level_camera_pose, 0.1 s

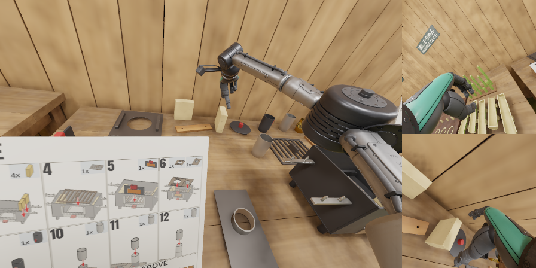R 165 252 609, 38 93 -1, 0 1 100, 96, tips 15 -12 123, 24 106 124, 6 106 126, -10 40 66, -21 39 60. L -530 16 -138, -19 88 44, 35 47 -81, 20, tips 15 -30 124, 24 -64 125, 6 -65 125, -10 -41 66, -21 -39 60. Base. Head -26 14. Camera 403, 11 60 79, 98 -19 0
R541563402538593499500501600096t500500500i500500500m500500500r500500500l500500500 L367504216481588544535547419020t500500500i500500500m500500500r500500500l500500500 B500500500 E500500

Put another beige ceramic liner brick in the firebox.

R541564403538592500500500600096t500499501 L368504215481588544535547419020
